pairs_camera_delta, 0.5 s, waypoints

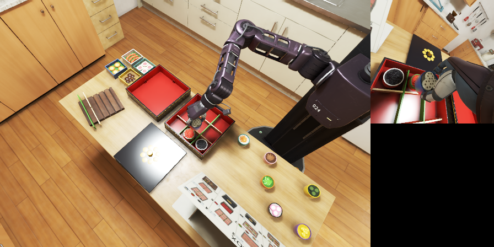R 44 -5 842, -2 46 89, -93 32 -19, 33, tips 12 8 104, 13 68 105, 5 38 53, -8 35 47, -18 35 43. Base. Camera 879, 2 -46 -89

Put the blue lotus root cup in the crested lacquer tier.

position x=-73 y=-21 z=+30 rotation rx=-0.4 ry=+8.2 rz=+16.1 grip=-15 thumb thumb_x=+1 thumb_y=+13 thumb_z=-1 index index_x=+1 index_y=-12 index_z=-1 middle middle_x=+0 middle_y=+0 middle_z=+0 ring ring_x=+0 ring_y=-1 ring_z=+1 little little_x=+0 little_y=+0 little_z=+0 | base forward=+0 left=+0 turn_left=+0.0
